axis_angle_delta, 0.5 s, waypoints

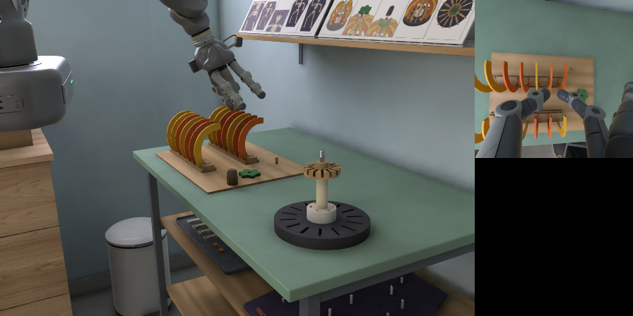R 549 496 173, 38 -4 -92, 18 -98 11, 12, tips 0 -19 176, 30 125 157, 0 16 178, -30 125 157. Base. Camera 232 -800 414, 23 93 -29, 97 -25 -3

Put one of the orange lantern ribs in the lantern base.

position: 1.0 0.7 -2.4; rotation: 0.62 -0.61 -0.48 1.0; gripper: 1.2; thumb: 0.0 0.0 0.0; index: 0.0 0.0 0.0; middle: 0.0 0.0 0.0; ring: 0.0 0.0 0.0
base: 0.0 0.0 0.0
